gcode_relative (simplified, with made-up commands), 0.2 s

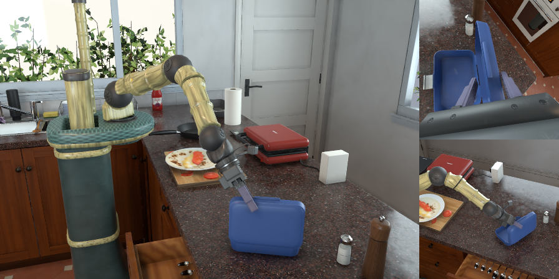R 363 -701 163, 36 -54 -76, -40 -83 40, 52. Camera -17 -1513 655, 28 91 -32, 95 -30 0

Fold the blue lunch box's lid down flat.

G91 G1 X21.0 Y23.2 Z0.7 A-3.0 B1.3 C0.0 S55.1
